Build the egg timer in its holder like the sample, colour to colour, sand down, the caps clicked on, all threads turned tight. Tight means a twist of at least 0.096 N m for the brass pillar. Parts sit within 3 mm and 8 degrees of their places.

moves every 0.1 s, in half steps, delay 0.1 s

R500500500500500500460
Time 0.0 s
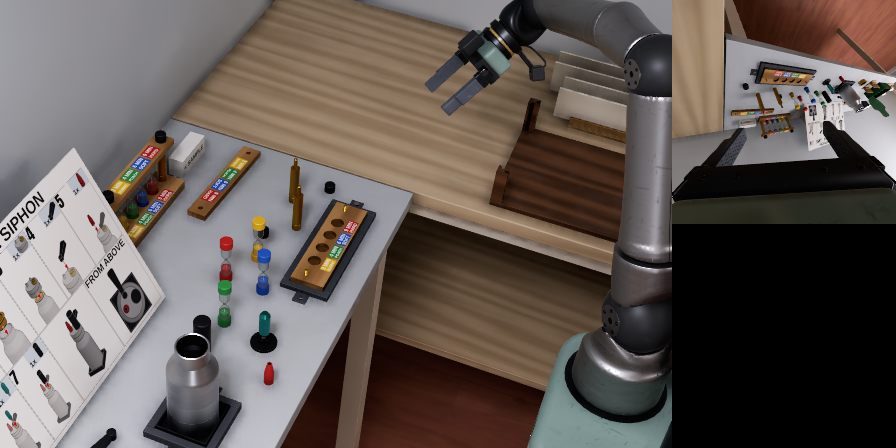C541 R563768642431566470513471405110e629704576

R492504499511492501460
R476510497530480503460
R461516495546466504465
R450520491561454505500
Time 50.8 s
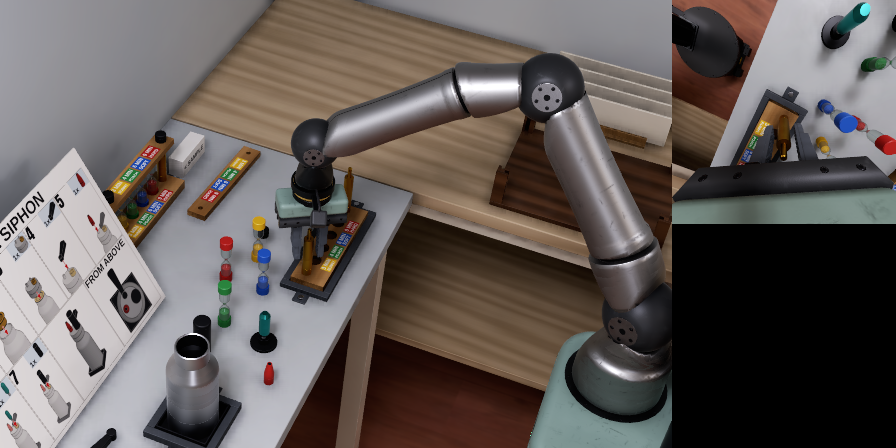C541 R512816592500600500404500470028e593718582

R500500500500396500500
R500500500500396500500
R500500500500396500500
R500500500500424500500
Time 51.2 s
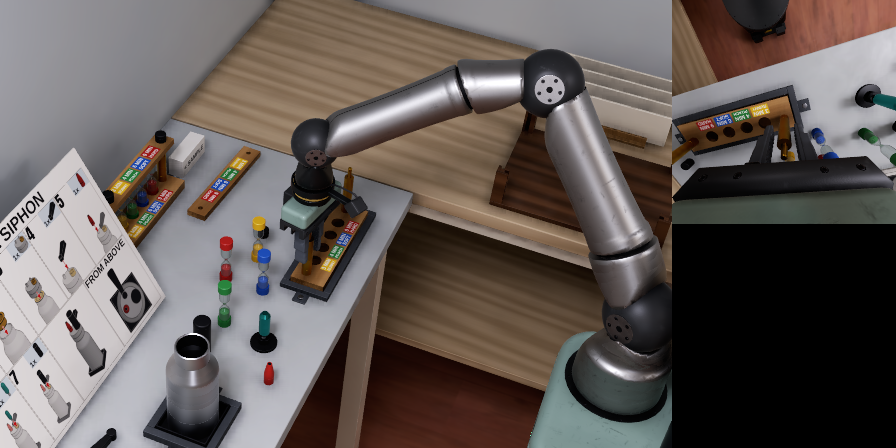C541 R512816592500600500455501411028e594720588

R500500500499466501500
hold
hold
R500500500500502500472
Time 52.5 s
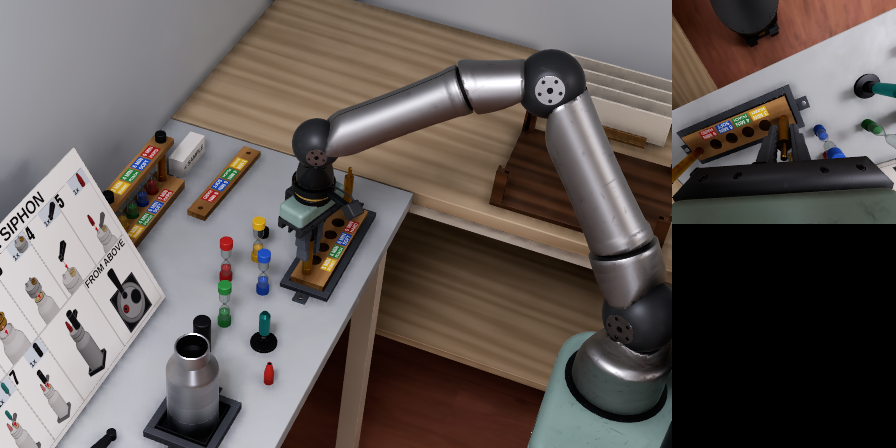C541 R512816592500600500429500429017e594720587

R500500500500606500500
R500500500500608500500
R500500500500608500500
R500500500500606500500
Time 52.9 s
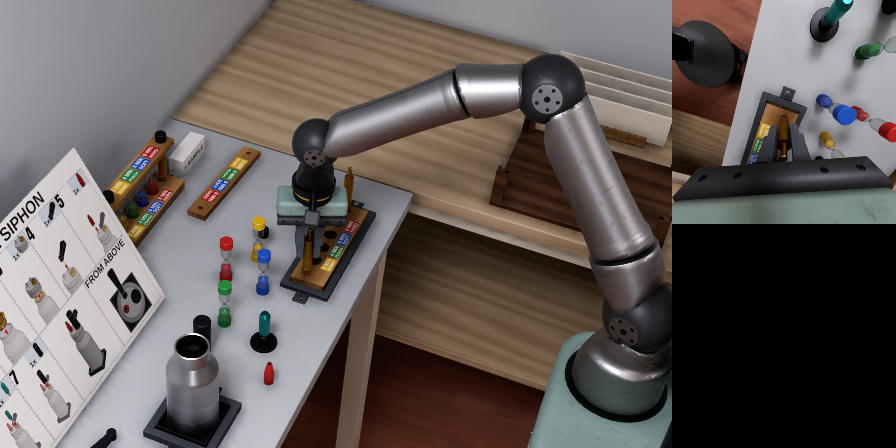C541 R512816592500600500400500504017e593717580

R500500500500606500500
R500500500500608500500
R500502500500608500500
R500502500500606500500
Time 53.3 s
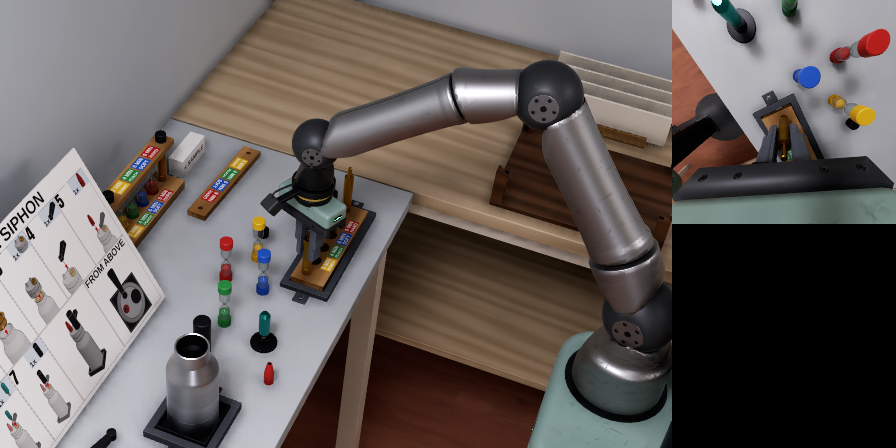C541 R512816592500600500434500575017e591716574

R500502500500606500500
R500502500500606500500
R499502501500608500500
R499502501500608500500
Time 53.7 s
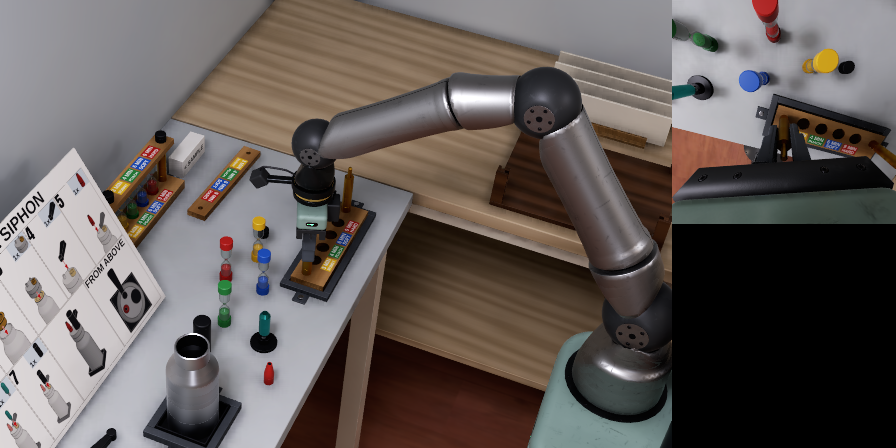C541 R512816592500600500510500600017e589715569

R500502500500606500500
R500502500500606500500
R500502500500608500500
R500502500500608500500
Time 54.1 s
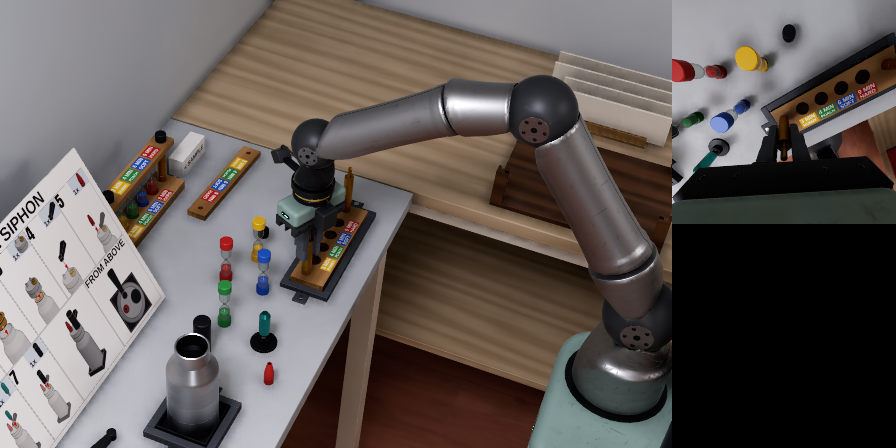C541 R512816592500600500579500561017e587715563

R500502500500606500500
R500502500500606500500
R500502500500606500500
R501502501500606500500
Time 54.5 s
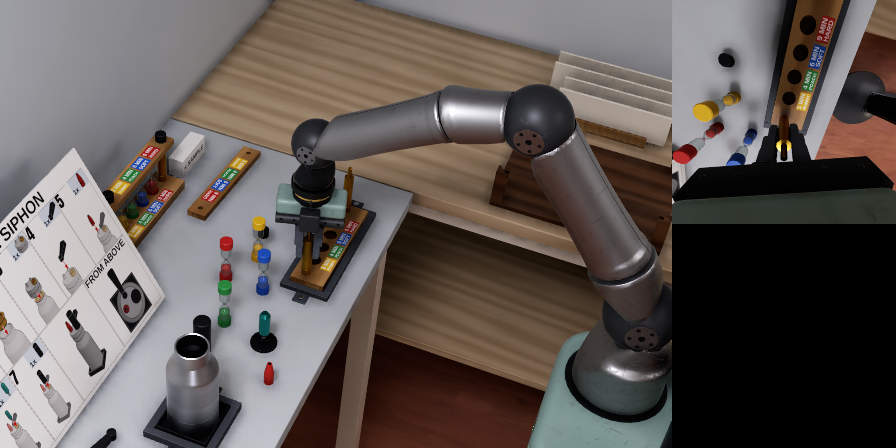C541 R512816592500600500599500483017e585716558

R501502501500608500500e493504483
R501502501500608500500
R501502501500608500500
R500502500500606500500
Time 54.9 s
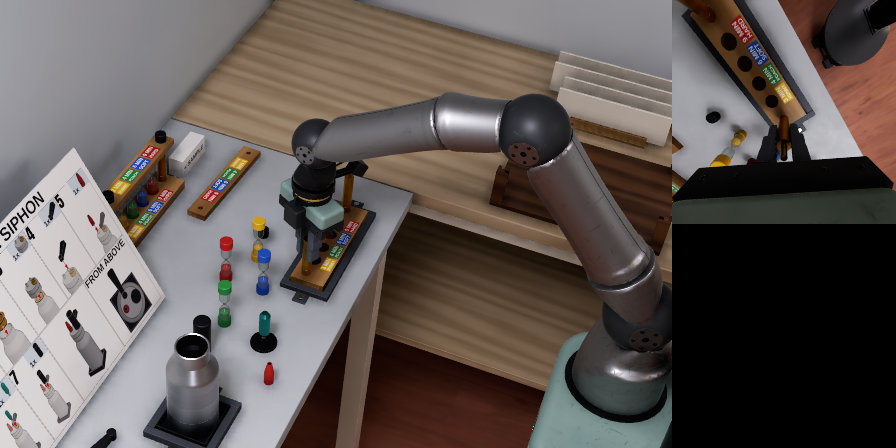C541 R512816592500600500555500416017e583716554

R500502500500606500500
R500502500500606500500
R501502501500606500500
R500502500500578500500
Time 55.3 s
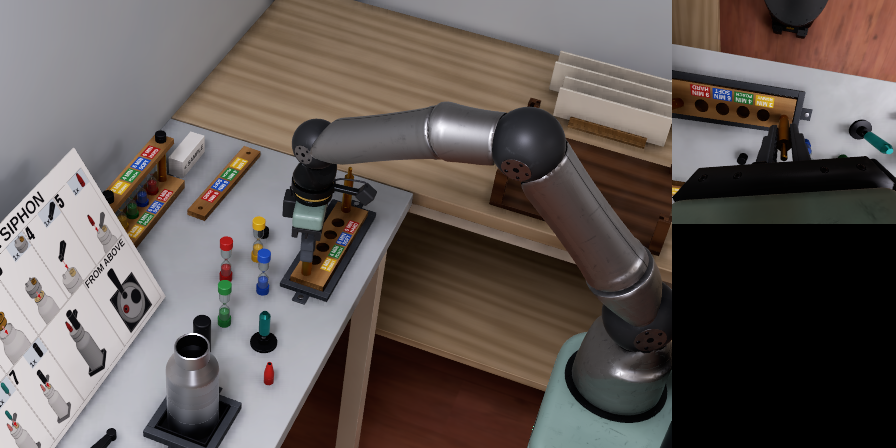C541 R512816592500600500477500403017e581718548

R500502500500534500500
R500502500500508500500
hold
R500502500500500500511
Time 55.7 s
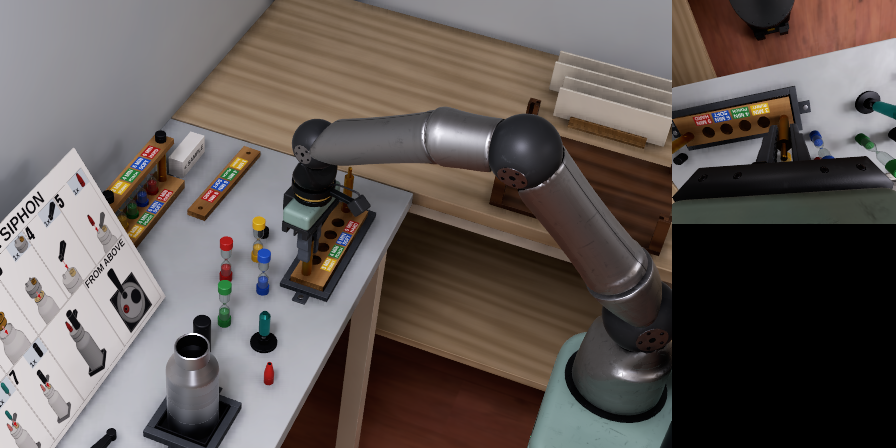C541 R512816592500600500453500412017e579719545

hold
hold
R500500500500470500500
R500500500500426500500
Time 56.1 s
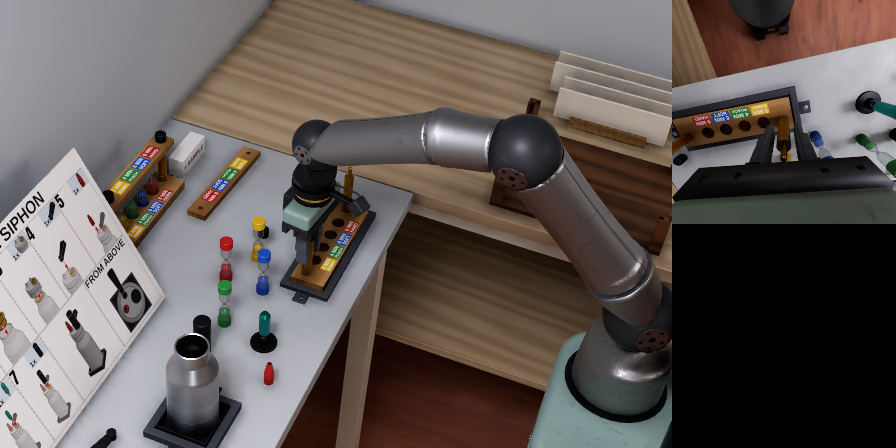C541 R512816592500600500455500411028e579719545

R500500500500400500500
R500500500500394500500
R500498500500394500500
R499498501500394500500
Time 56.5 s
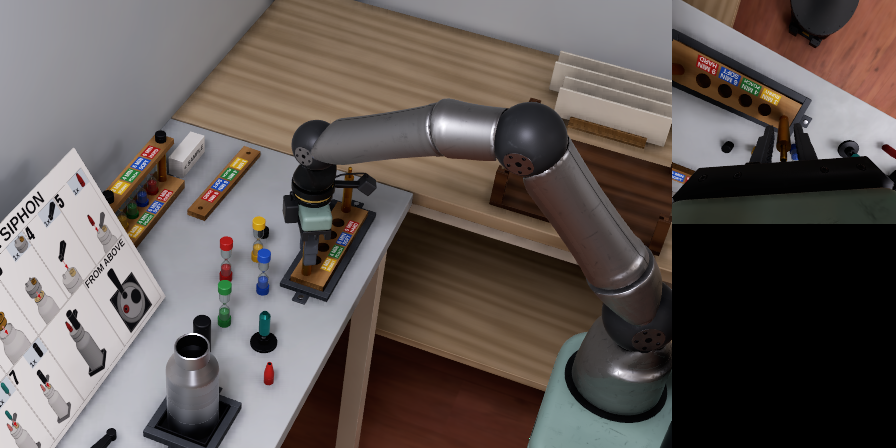C541 R512816592500600500528500404028e581717550

R500500500500392500500
R500500500500392500500
R500500500500392500500
R500500500500394500500
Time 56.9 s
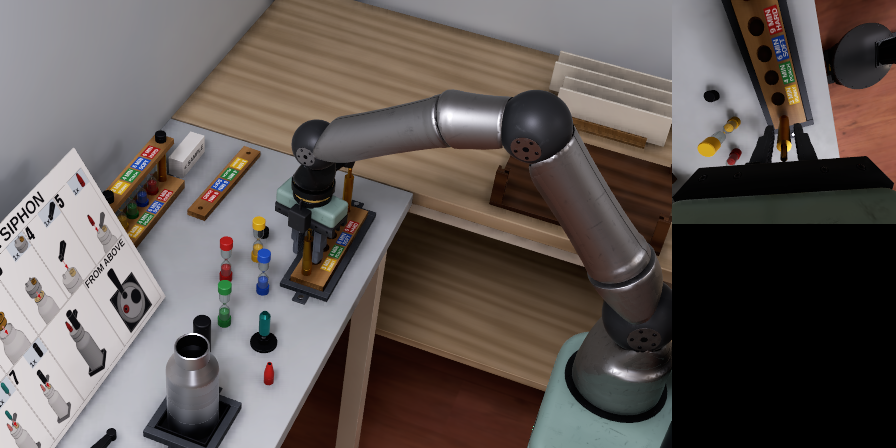C541 R512816592500600500589500455028e584716555

R500500500499394499500
R500500500499394499500
R500502500500394500500
R501500501500394500500
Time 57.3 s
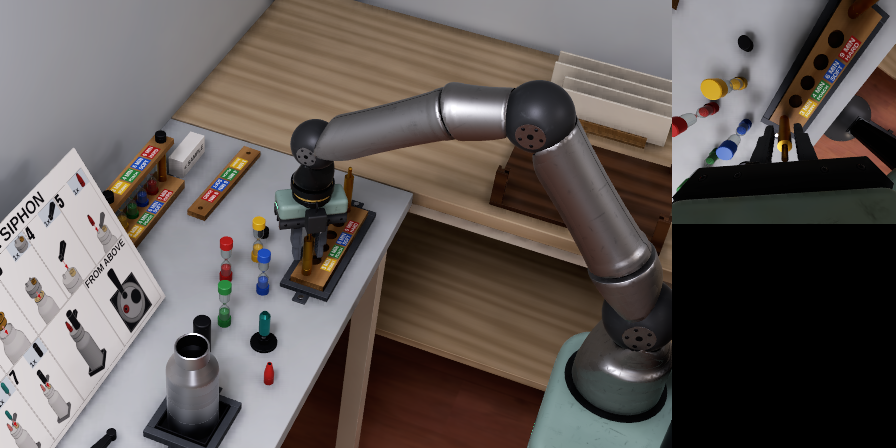C541 R512816592500600500594500534028e586716561

R501500501500392500500
R500500500500392500500
R500500500500394500500
R500500500500394500500
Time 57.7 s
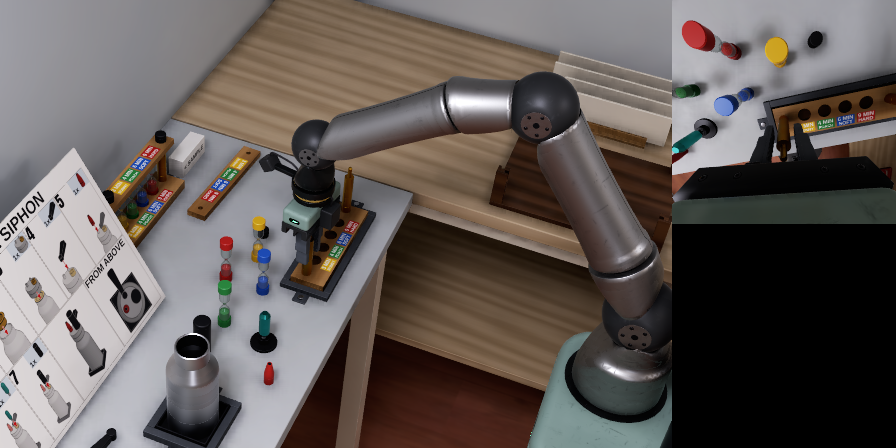C541 R512816592500600500539500592028e588715566

R500500500500394500500
R500500500500392500500
R500500500499392499500
R500500500499394499500
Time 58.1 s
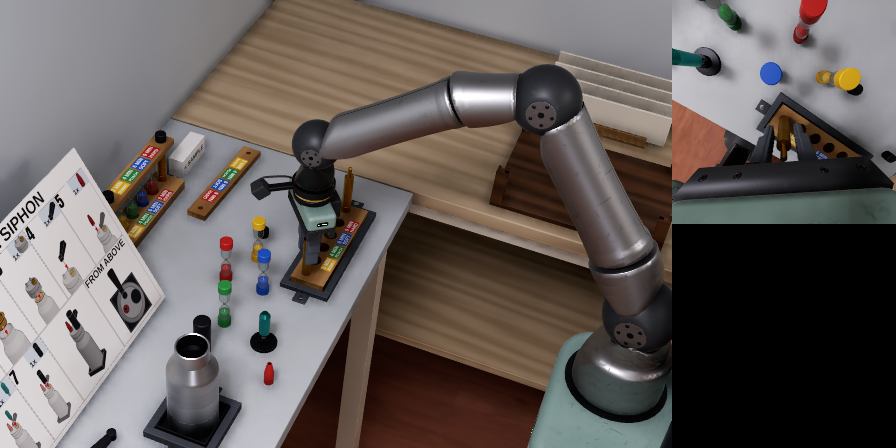C541 R512816592500600500460500591028e590716571

R500500500500394500500
R500500500500392500500
R500500500500392500500
R500500500500394500500
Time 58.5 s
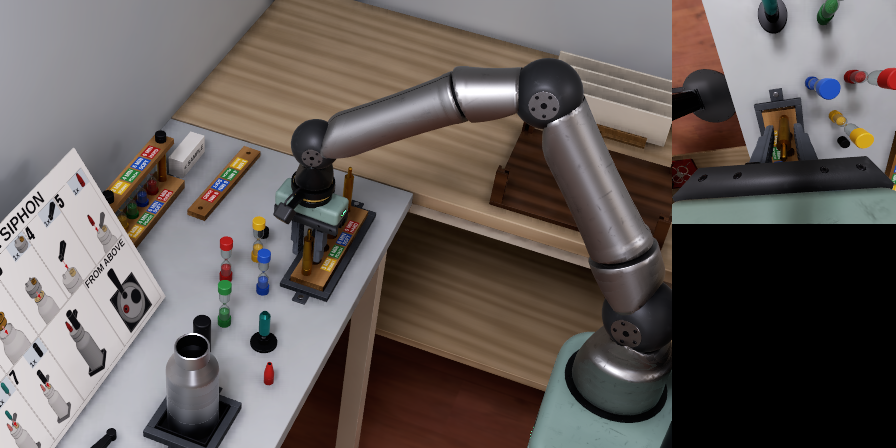C541 R512816592501600500405500533028e591717577

R500500500500394500500
R500500500499394501500
R500500500499394501500
R500500500500392500500
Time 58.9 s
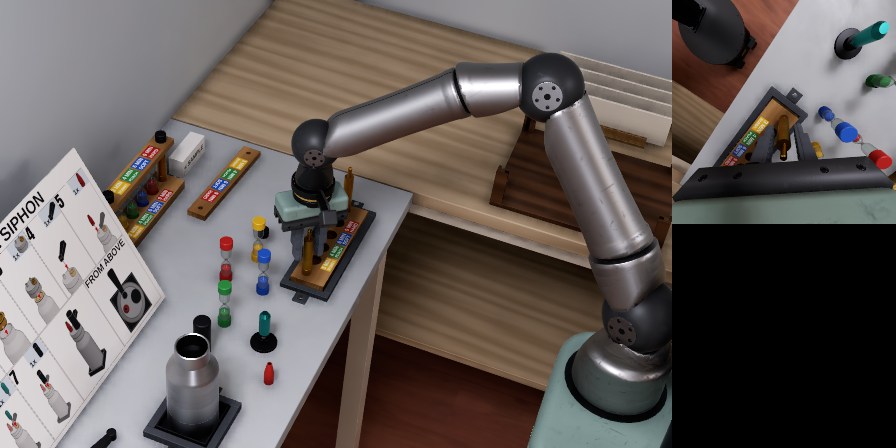C541 R512816592500600500411500454028e593718582

R500502500500392500500
R500500500500394500500
R500500500500422500500
R500500500500466500500
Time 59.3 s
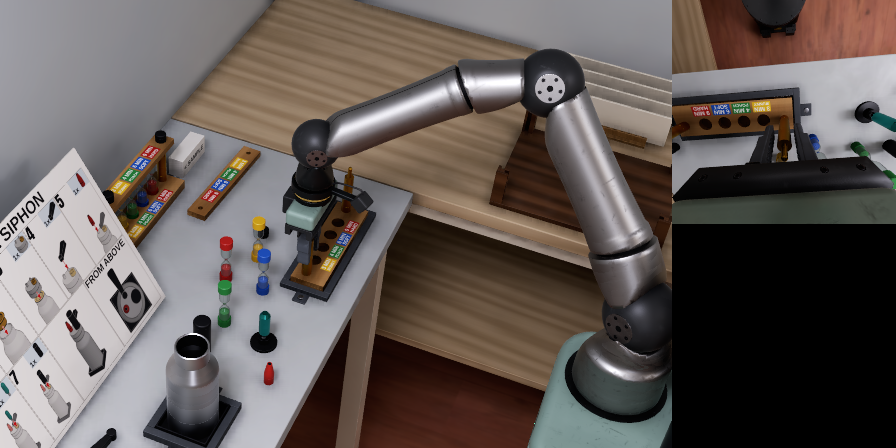C541 R512816592500600500471500404028e595721589

R500500500
hold
R500500500500500500473
R500500500
hold
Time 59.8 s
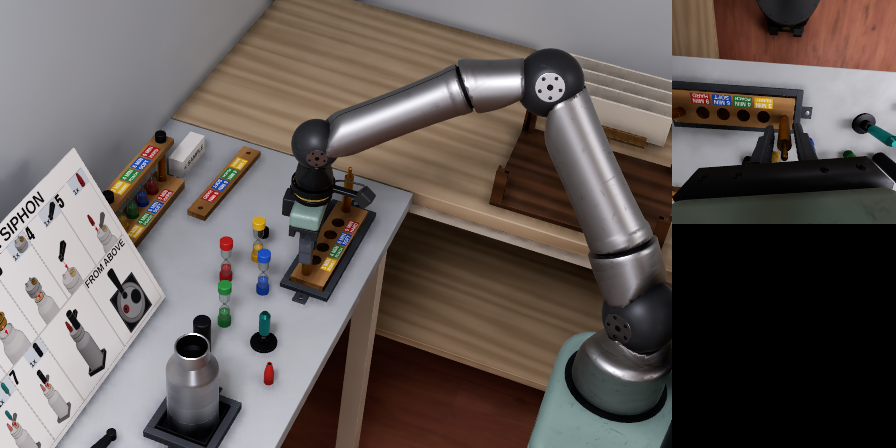C541 R512816592500600500478500402028e595722590

hold
hold
R500500500500530500500
R500500500500574500500
R500500500500598500500
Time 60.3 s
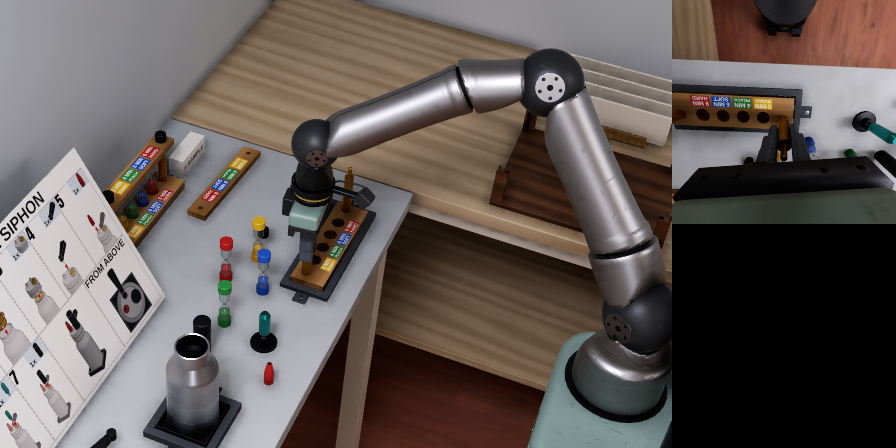C541 R512816592500600500470500405017e595721590

R500500500500604500500
R500500500500606500500
R500500500500608500500
R500502500500608500500
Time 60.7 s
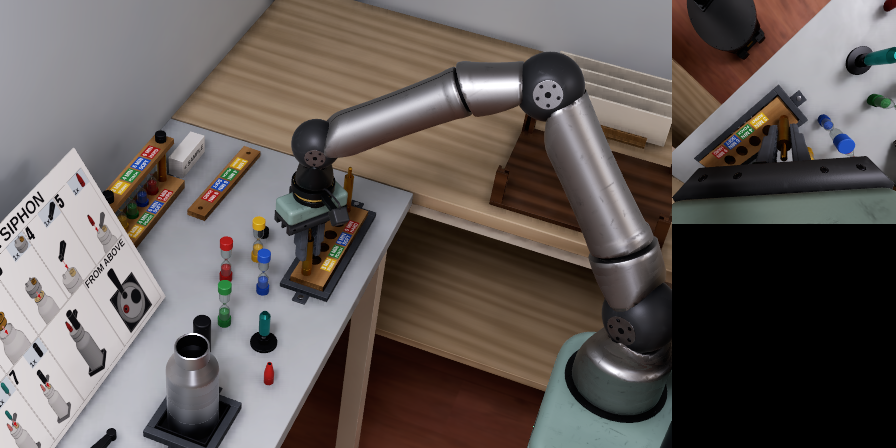C541 R512816592500600500411500454017e593719583

R500502500500608500500
R500502500500606500500
R500502500500606500500
R500502500500608500500
